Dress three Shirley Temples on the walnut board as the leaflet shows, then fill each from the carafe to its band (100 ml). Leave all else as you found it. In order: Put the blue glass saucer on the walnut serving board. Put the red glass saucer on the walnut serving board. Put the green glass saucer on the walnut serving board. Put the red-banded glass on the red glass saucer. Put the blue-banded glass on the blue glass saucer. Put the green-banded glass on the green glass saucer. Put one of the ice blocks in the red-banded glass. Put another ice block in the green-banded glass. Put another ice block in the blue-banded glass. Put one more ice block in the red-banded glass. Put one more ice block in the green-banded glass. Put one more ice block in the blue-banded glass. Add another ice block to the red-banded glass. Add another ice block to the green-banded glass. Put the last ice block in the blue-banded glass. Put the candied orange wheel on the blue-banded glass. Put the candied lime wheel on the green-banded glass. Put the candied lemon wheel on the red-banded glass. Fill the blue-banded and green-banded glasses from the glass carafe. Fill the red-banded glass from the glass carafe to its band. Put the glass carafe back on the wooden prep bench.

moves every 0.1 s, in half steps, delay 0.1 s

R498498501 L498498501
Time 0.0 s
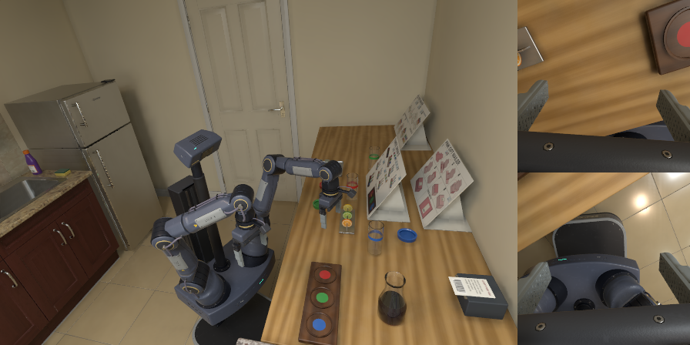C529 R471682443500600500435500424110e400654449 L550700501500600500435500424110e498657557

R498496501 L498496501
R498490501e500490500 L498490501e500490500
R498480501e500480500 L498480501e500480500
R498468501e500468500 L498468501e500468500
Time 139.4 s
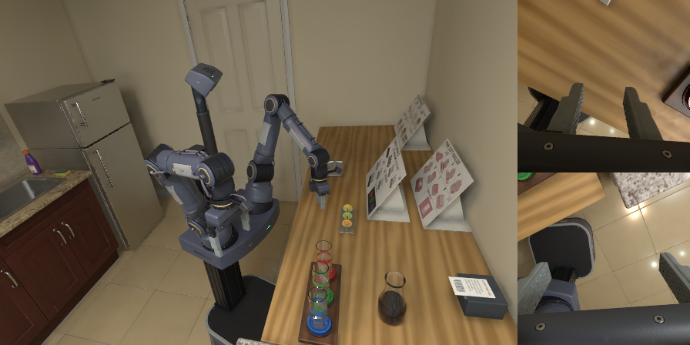C529 R464639412500600500441500420110e410595467 L544698527500600499519499402040e508594579

L515510615500476500500
L515510617500474500500
L514510613500476500500
L514510611502478500500
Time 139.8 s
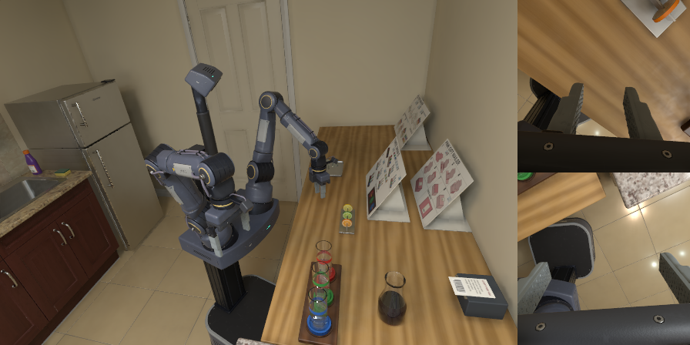C529 R464639412500600500441500420110e410595467 L547700550500600499536499407040e502594592

L515510615502478500500
L512510613502476500500
L512510613500476500500
L514510611500476500500
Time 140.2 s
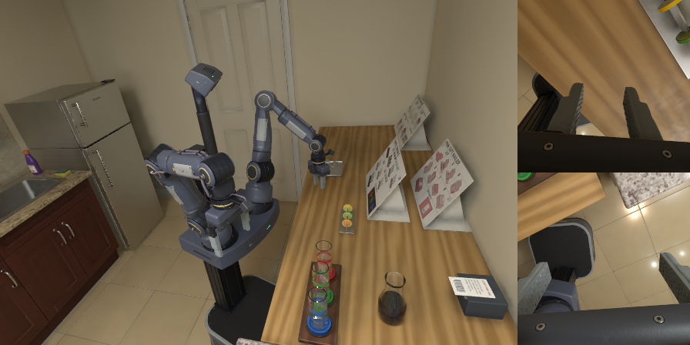C529 R464639412500600500441500420110e410595467 L550702573500600500551500414040e496594600

L514512613502476500500
L514514613502476500500
L515514615502476500500
L515514615502476500500
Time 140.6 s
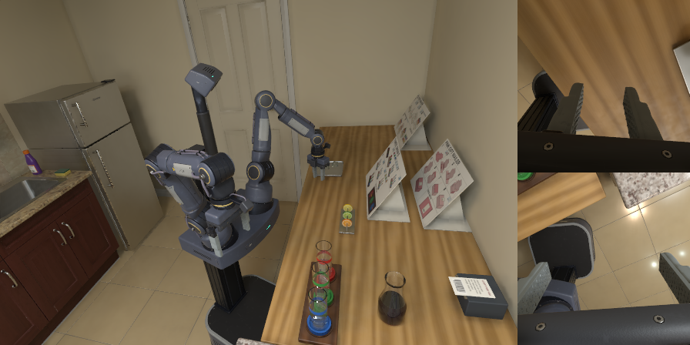C529 R464639412500600500441500420110e410595467 L554705597500600499565500424040e495594601

L514516613502476500500
L514516611502476500500
L512516611500476500500
L512518611500476498500
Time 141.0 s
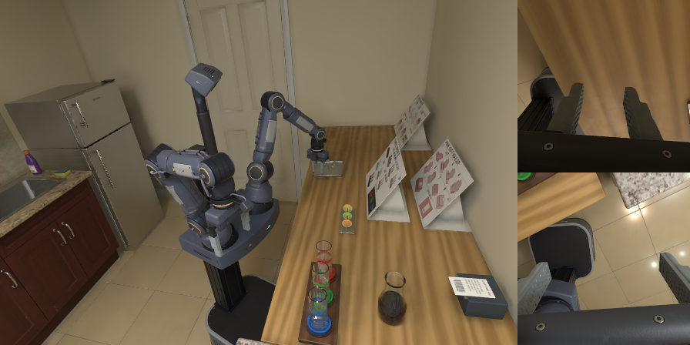C529 R464639412500600500441500420110e410595467 L557709619499600500577500436040e504596597

L512518613502476498500
L514518611502476500500
L514518611502478500500
L514520611500478500500
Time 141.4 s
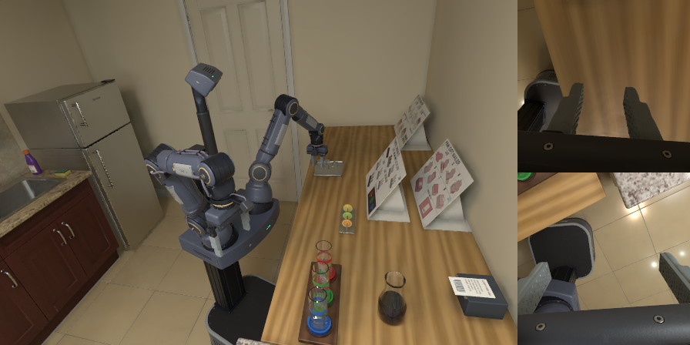C529 R464639412500600500441500420110e410595467 L560713642499600500587500451040e520602597

L512520613500476498500
L512520613500476498500
L512520611502476500500
L512520605502476500500
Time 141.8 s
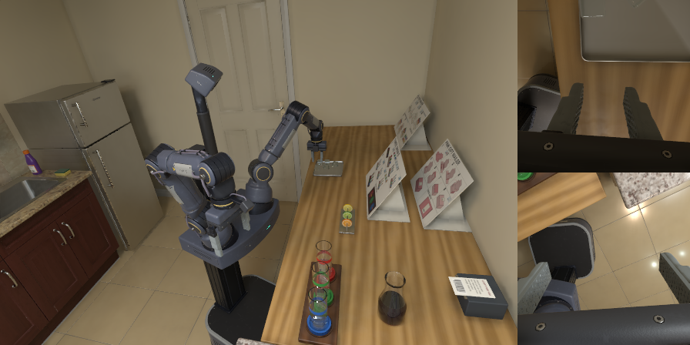C529 R464639412500600500441500420110e410595467 L564717666500600499594500466040e533615605

L511518594502478498500
L508512574502484498500
L504506540
L499500512500498500500
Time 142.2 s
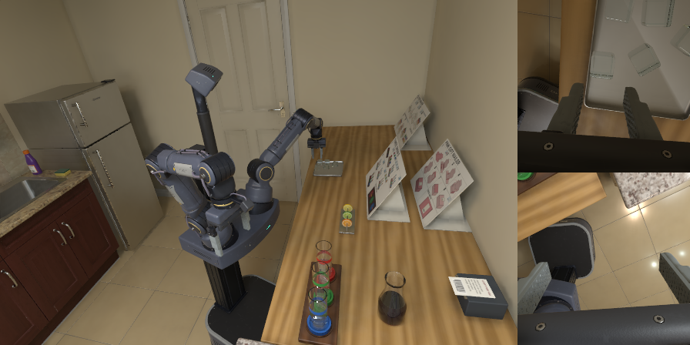C529 R464639412500600500441500420110e410595467 L566721683500600500598500479040e539629617

L498498500
hold
hold
hold
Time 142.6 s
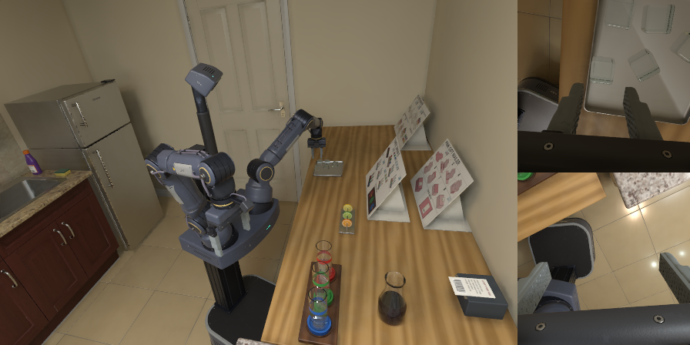C529 R464639412500600500441500420110e410595467 L566721684500600500598500479040e539630618

hold
L496496498
L496496496
L496496496
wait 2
